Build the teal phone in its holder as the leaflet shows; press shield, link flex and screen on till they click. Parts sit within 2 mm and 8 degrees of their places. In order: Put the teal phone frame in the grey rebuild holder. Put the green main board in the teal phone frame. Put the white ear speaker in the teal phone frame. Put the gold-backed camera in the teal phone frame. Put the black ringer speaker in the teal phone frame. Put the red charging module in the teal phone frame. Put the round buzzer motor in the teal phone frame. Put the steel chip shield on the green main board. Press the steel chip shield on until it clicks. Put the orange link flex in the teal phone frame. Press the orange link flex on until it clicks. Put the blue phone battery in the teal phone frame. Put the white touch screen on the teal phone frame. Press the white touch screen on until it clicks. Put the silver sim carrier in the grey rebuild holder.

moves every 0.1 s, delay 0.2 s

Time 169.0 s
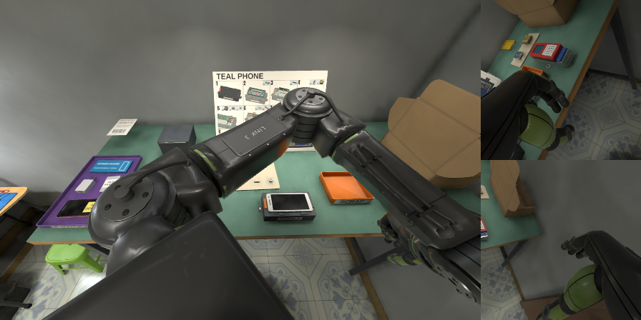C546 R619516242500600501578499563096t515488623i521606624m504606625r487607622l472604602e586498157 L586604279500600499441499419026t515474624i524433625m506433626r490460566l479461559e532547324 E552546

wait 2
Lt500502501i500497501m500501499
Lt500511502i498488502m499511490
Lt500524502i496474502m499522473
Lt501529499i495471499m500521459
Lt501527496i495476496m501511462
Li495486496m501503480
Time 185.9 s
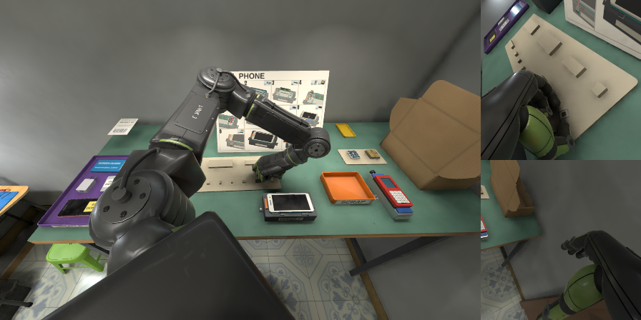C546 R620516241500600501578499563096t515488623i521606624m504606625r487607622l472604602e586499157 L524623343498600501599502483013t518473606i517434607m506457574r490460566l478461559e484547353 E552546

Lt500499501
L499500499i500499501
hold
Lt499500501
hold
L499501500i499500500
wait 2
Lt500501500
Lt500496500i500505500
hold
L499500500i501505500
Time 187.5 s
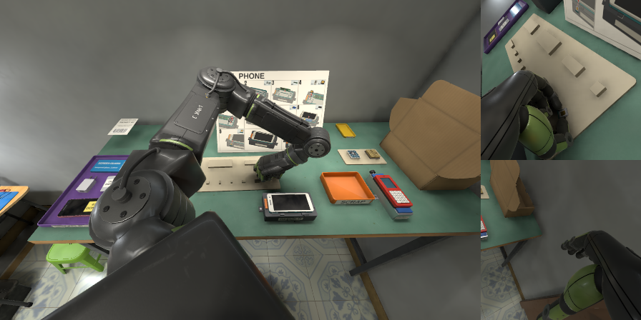C546 R620516241500600501578499563096t515488623i521606624m504606625r487607622l472604602e586499157 L524623343498600500599502484004t517468606i519440608m506457574r490460566l478461559e484547353 E552546

Lt500497500i500505500
L499500499t500496500i501505500
Lt500500499i500501499
Lt501497497i501503497m500500497r500500498l501499498
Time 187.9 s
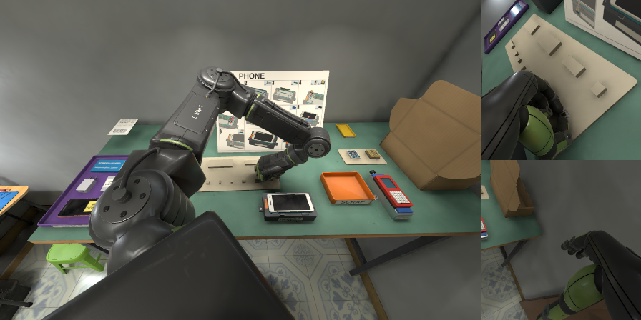C546 R620516241500600501578499563096t515488623i521606624m504606625r487607622l472604602e586499157 L524622343498600501599502484001t517467607i518444609m507457574r490460566l478461559e484547353 E552546

Lr500500497
Lt500496498i501504498m500500497l501499497
Lt499497499m500500497r500500497
hold
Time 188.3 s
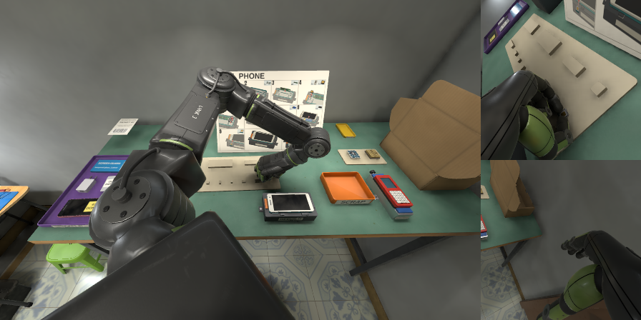C546 R620516241500600501578499563096t515488623i521606624m504606625r487607622l472604602e586499157 L524623343498600500599502484001t519466606i519443607m507457571r491460563l479460557e484547352 E552546

Lm500500497r500500497l500500498
hold
L499497500m500500497r499500497l500500498
L499489499
L499479497m500500497r500499498l500499498
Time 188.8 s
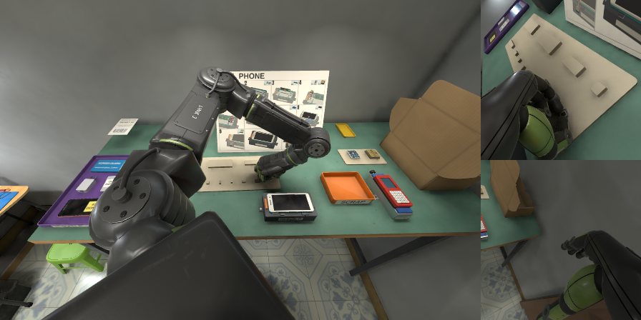C546 R620516241500600501578499563096t515488623i521606624m504606625r487607622l472604602e586499157 L524623343498600500599502484001t518466606i519443608m507456568r491460560l479460555e484547353 E552546

L499469490500499500500e497479498
L500461481500497499500e501471495
L500458468500495499500m500499499r499498499e501474495
L499463457499494498500e505480494
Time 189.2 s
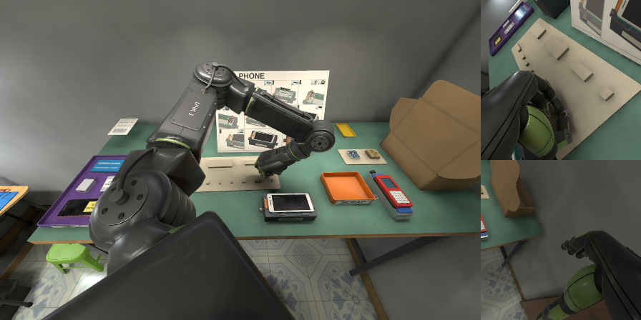C546 R619516241500600501578499563096t515488623i521606624m504606625r487607622l472604602e586499156 L524612340499600500599502485001t518466606i519443608m507456565r490459558l478459553e483539351 E552546

L500474448499493497500e511484494
L500488443499492497500e519489493
L500506443499492497500e525498493
L500521448499492497500e529506493
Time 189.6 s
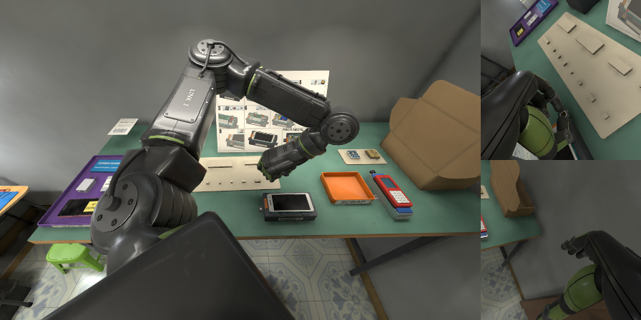C546 R619516241501600501578499563096t515488623i521606624m504606625r487607622l472604602e586499157 L525599320502600500600498494002t518466606i519443608m507455564r490457557l478459552e488531349 E552546

L499530462498494498500e526514495
L499531476498497499500e520516497
L499526488499498499500
L499516496
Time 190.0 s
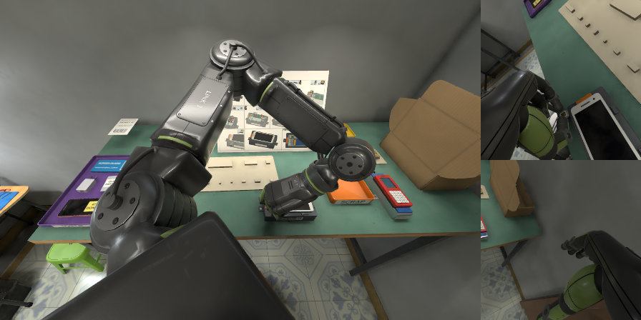C546 R620517241500600501578499563096t515488623i521606624m504606625r487607622l472604602e586499157 L525608301505600500600495504002t518466606i519443608m507455564r490457557l478459552e499536347 E552546

L499508499
hold
hold
hold
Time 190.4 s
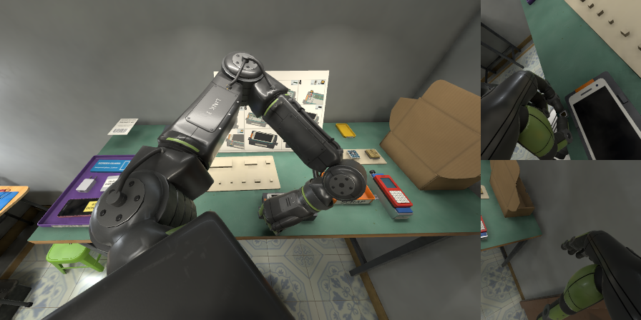C546 R619516241500600501578499563096t515488623i521606624m504606625r487607622l472604602e586499157 L525614299506600500600494505002t518466606i519443608m507455564r490457557l478459552e501538346 E552546

L499500501498499501500
L498501503496497501500
L498501504496497500500
L498500503
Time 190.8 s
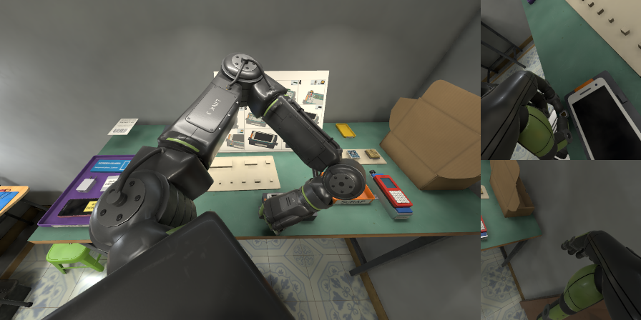C546 R620516241500600501578499563096t515488623i521606624m504606625r487607622l472604602e586499157 L525615300505600497600496508002t518466606i519443608m507455564r490457557l478459552e499539348 E552546

L499500503
L499500502
L499499502
L499499502
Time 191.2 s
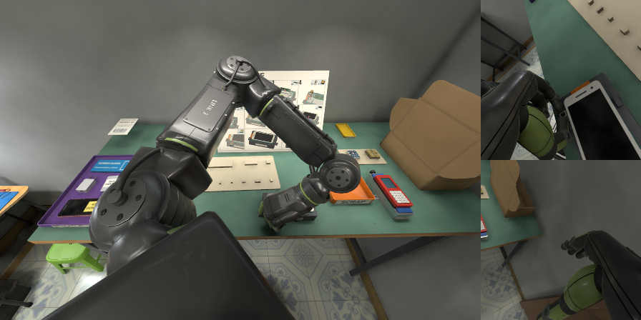C546 R620516241500600501578499563096t515488623i521606624m504606625r487607622l472604602e586499157 L525615301505600495600495509001t517466606i519443608m507455564r490457557l478459552e497540348 E552546

L499499500
hold
hold
hold
